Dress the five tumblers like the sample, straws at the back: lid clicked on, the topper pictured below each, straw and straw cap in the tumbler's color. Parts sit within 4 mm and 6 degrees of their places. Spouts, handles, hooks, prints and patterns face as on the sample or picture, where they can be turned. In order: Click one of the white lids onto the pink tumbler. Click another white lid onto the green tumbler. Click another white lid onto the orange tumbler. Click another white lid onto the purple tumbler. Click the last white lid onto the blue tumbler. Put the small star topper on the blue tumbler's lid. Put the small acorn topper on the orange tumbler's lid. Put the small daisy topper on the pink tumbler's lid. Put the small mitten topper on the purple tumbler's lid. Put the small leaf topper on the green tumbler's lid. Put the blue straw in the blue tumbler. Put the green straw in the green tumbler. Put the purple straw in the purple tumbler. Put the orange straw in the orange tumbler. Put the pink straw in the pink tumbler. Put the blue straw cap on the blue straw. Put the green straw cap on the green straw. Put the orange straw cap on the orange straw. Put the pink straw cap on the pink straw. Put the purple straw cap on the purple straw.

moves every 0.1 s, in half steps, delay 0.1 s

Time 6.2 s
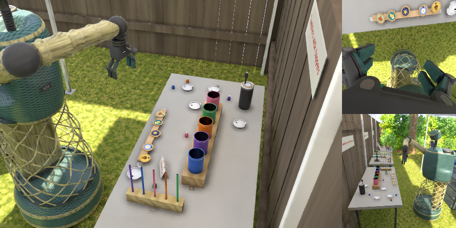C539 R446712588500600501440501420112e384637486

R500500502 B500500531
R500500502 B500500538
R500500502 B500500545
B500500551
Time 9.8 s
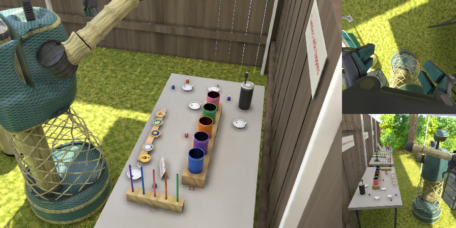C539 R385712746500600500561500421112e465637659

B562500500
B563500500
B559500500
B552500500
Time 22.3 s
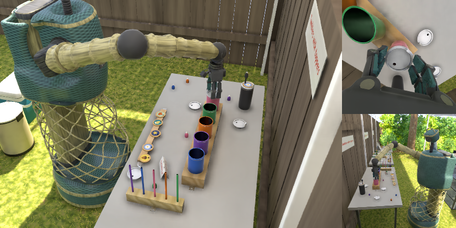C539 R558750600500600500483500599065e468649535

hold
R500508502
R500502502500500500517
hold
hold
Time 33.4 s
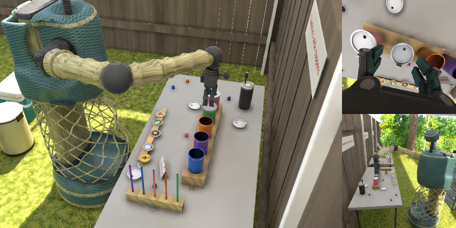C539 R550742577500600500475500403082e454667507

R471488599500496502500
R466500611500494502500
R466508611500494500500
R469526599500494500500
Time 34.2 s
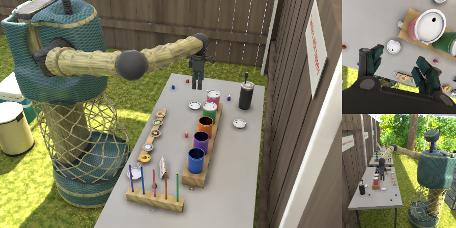C539 R538748617500600500483500401082e467665523

R495608516502496500500e522562509
R498596510500496500500e518558507
R498574506500496500500
R498546506
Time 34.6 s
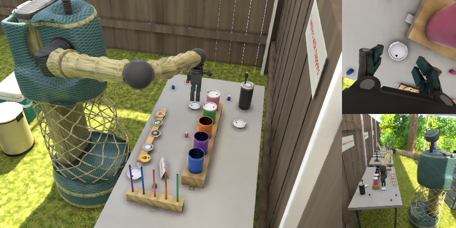C539 R537771621500600500487500401082e472678526

R498526502
R500512500
hold
hold
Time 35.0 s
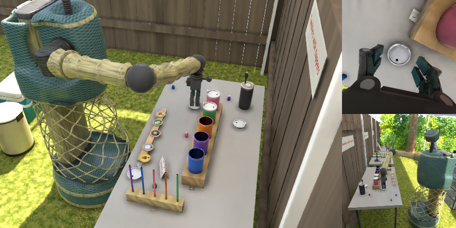C539 R537778622500600500488500401082e474682527

hold
hold
R500506500
R500516500
R500528500
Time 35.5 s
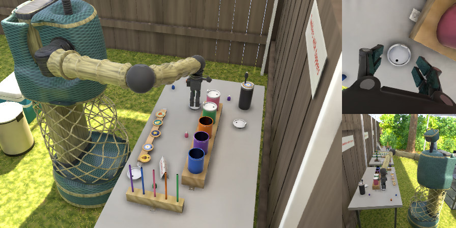C539 R537779622500600500488500401082e474682527

R500532500
R500526500
R500516500
R500508500
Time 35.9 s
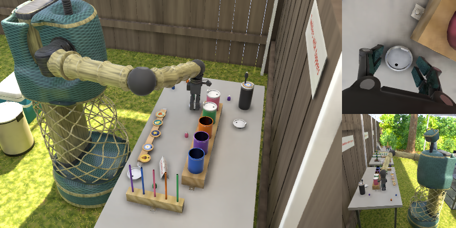C539 R537785621500600500488500401082e474685528

hold
hold
R498500500500498500476
hold
hold
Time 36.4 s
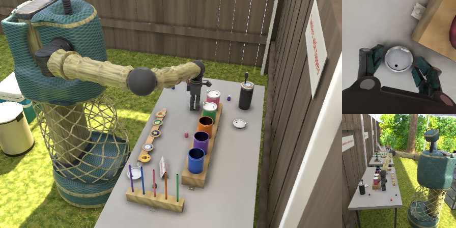C539 R537786621500600500488500401081e475686528

hold
hold
hold
R500500502500500500490
hold
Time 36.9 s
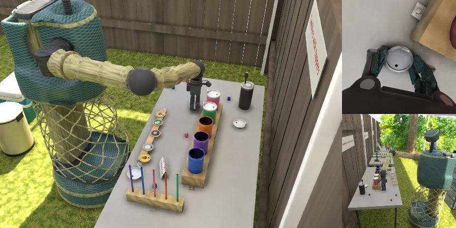C539 R537786621500600500489500401066e474686528

hold
R500500500
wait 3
R500490500500502500500
R500478500500504500500
R500458500500514500500
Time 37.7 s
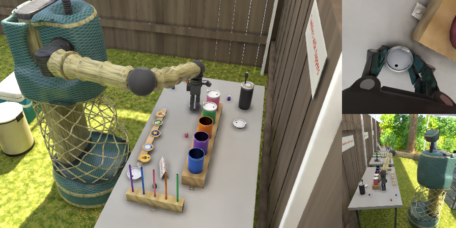C539 R537785621500600500488500401065e474685528

R500440498500526500500
R500420494500544500500
R500408492500560500500
R500400492500572500500
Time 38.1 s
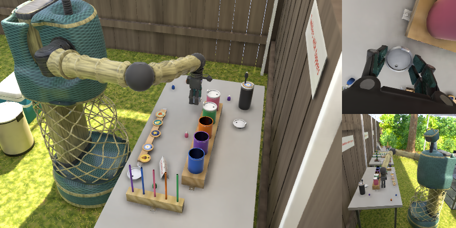C539 R537773621500600500468500405065e472678526

R500396490500580500500
R500398486500584500500
R501404480500584502500
R503418466500584502500
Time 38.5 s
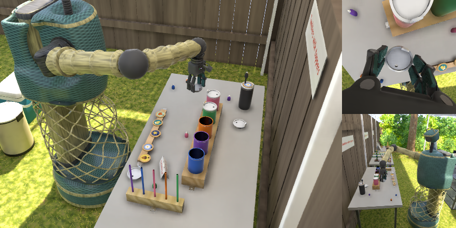C539 R537750618501600500421501439065e467662525

R506436448500584500500e465456477
R504460428500582500500
R507478412500582500500
R507490402500584500500
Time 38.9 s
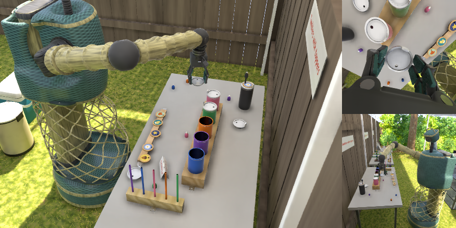C539 R538736607500600500400500499065e459652520

R507496396500584500500
R508498394500584500500
R508500394500584500500
R507500396498584500500
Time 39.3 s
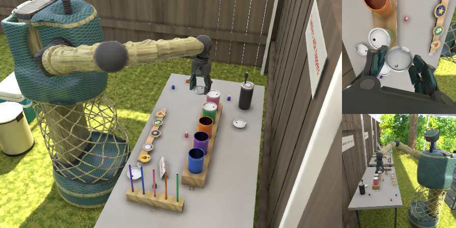C539 R539735585500600500419500559065e449648511

R507502398498582500500
R509504400498582500500
R507508408500578500500
R505514424500568500500
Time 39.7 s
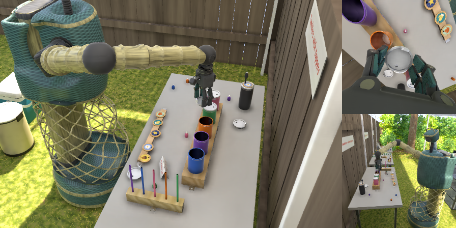C539 R541735562500600500471500596065e441646504

R504516444498556498500
R503516468498538498500
R502510486498520500500
R500506494500508500500
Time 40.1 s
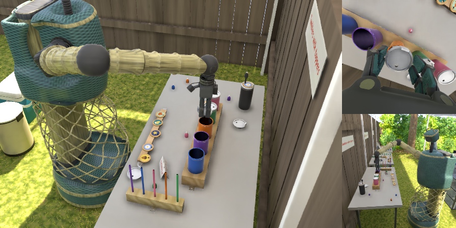C539 R542739549500600500513500599065e437646501

R500502500500502500500
hold
hold
hold
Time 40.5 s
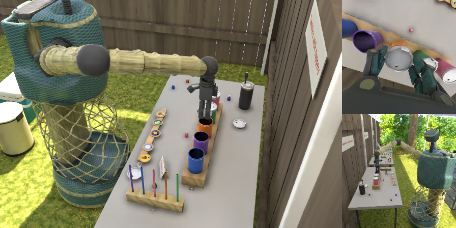C539 R542740548500600500517500599065e438646501

R502508500
R504518498
R506530498
R508536498
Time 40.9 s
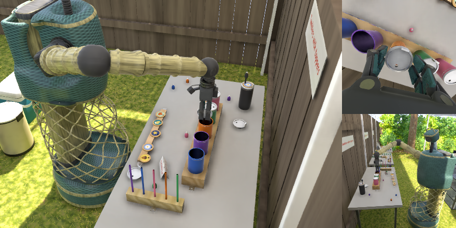C539 R542742548500600500517500599065e438647501

R506536500
R502530500
R500522502
R500518502
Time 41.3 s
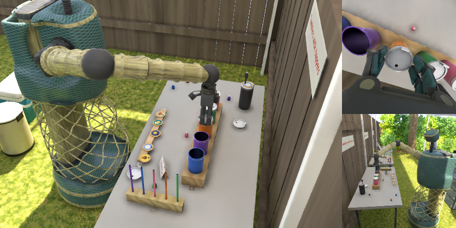C539 R544750547500600500517500599065e441651501

R500514500
R500516500
hold
hold
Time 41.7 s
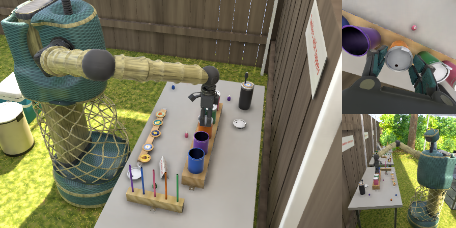C539 R544751548500600500517500599065e441651501

R498508502
R498502502500500500517
hold
R498500500
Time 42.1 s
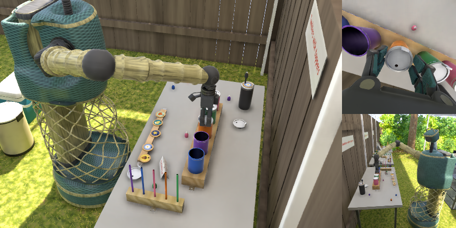C539 R544751548500600500516500599072e441651501

R500498500
hold
hold
R500490502
R500478502
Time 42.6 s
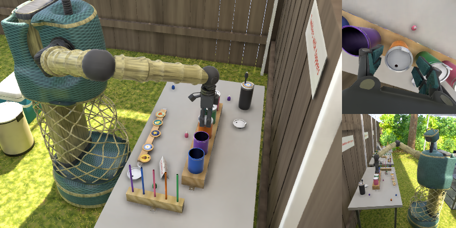C539 R544751548500600500517500599083e441651501

R508466502500502500500
R520458507500504500500
R541462517500508500500
R563474526500512500500
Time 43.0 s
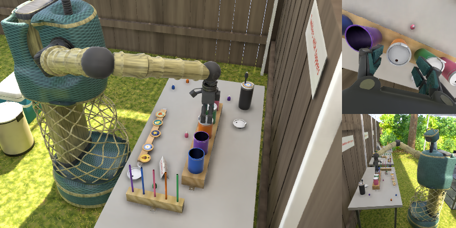C539 R546744548500600500518500598083e441649503

R587498537500516500500
R601520545500518500500
R598542551498520500500
R592556557498520498500
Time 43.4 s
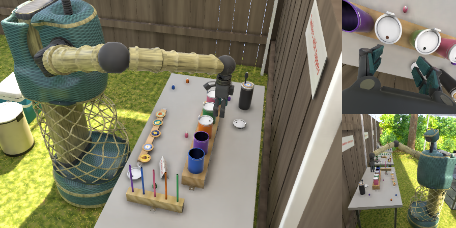C539 R563743556499600500529500596083e456652515

R584570565500518498500
R576582569500518498500
R566590566500520498500
R556588564498518498500
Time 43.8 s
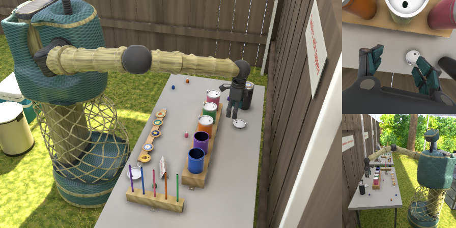C539 R582758569499600500543500590083e473665533

R544576554498516496500
R535564543500512496500
R521544525500508498500
R510528512500506498500
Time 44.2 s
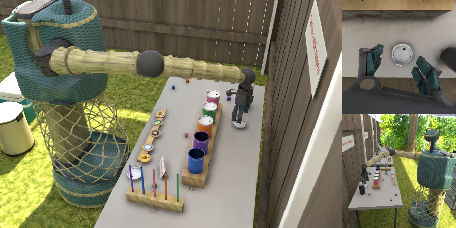C539 R592774581499600500553500585083e483679548

hold
R500502500
hold
hold
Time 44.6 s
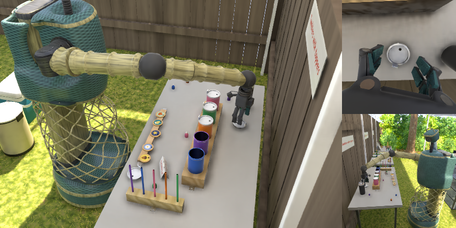C539 R593778582500600500556500583083e484682550

hold
hold
hold
R500508500
R498516500
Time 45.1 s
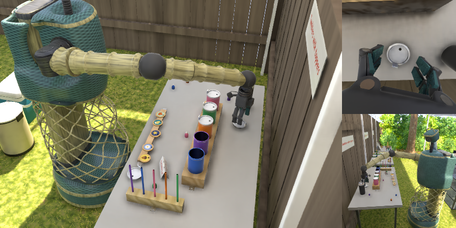C539 R594778582500600500556500583083e484682550

R498528500
R498532500
R498528500
R500518500
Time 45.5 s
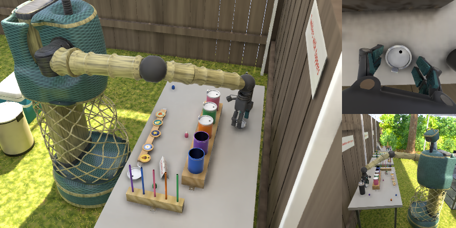C539 R593784582500600500556500583083e485685550

R500508500
hold
R500500500500500500475
hold
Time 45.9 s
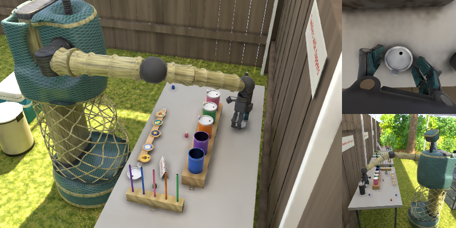C539 R593786582500600500556500583083e485687550

hold
hold
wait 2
R500490500500498500490
R498478500500496500500
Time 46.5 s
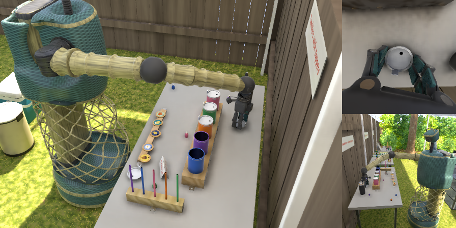C539 R593786582500600500556500583065e485687550

R496464496500486500500
R492452490500474500500
R485440481500456500500
R477432475500442500500
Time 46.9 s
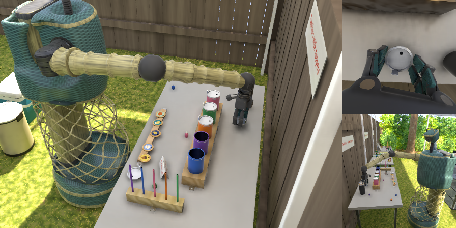C539 R592779581500600500546500589065e484682548

R471430469500430502500
R467434463498422502500
R465436459500418502500
R463436459500418502500
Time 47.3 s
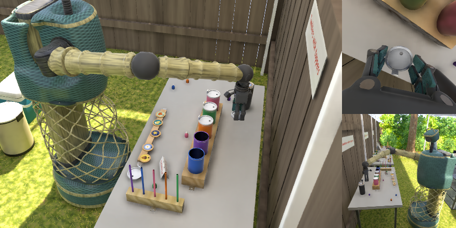C539 R587764574500600500496500600065e477673537

R463438459500418502500
R463440459500416502500
R462446455500418502500
R456456448500418502500
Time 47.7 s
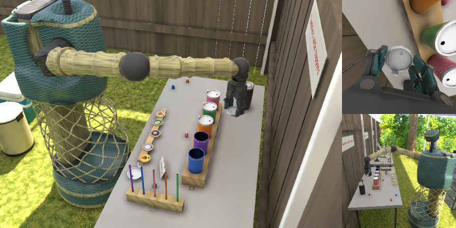C539 R579751565500600500437500578065e468667524

R452466444500418502500
R450476442500416502500
R448484440500416500500
R448486438500418500500
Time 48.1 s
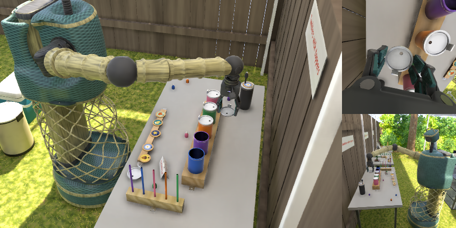C539 R568743553500600500403500525065e457665511

R446488438500418502500
R446488438498418502500
R446490440498418502500
R446490438500418502500
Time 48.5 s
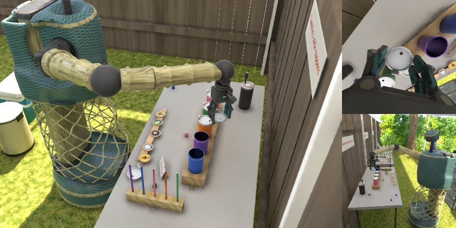C539 R556740539501600500407501463065e444666498

R448492440500420502500
R452494444500422500500
R461500457500432500500
R471504467498444502500
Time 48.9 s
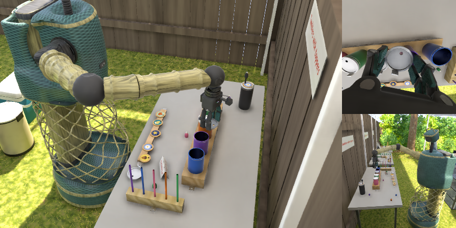C539 R545738526501600500445501416065e431668487

R483508481498460502500
R492508492500476500500
R498504498500490500500
R500500500
